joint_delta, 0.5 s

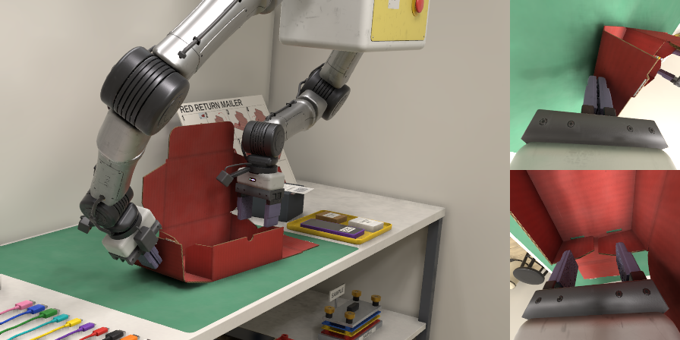R joints 35 24 -101 110 30 -81 15, 215 -38 79, 0 0 -100, 99 -13 0, 63. L joints 5 58 -58 95 98 -40 -6, 256 283 49, -8 -65 -76, -9 -75 65, 2. Torso joints 563. Camera -702 1506 546, 51 -84 -20, -85 -53 7

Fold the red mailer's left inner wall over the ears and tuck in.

R493499495486493510501499 L507472479573431517603547 T499
